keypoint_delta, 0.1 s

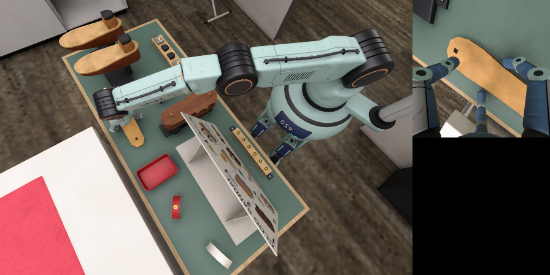R -281 717 346, -20 93 31, 51 37 -78, 81, tips 0 -49 147, 42 24 147, -42 24 147. Base. Camera 746, 7 94 35, 100 -7 0

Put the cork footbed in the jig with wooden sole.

R500503500497498504502502497t500500500i500500500m500500500 B500500500
